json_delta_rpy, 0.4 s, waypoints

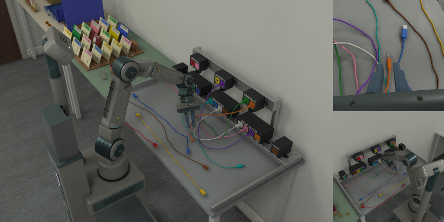R 476 -75 86, -14 -49 -86, -96 27 1, 17. Base. Camera -366 -1210 1279, 41 67 -62, 84 -54 -2

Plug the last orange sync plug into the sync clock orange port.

{"arm": {"position": {"x": -8.8, "y": -28.4, "z": -14.6}, "rotation": {"roll": 0.3, "pitch": 0.4, "yaw": -1.3}}}
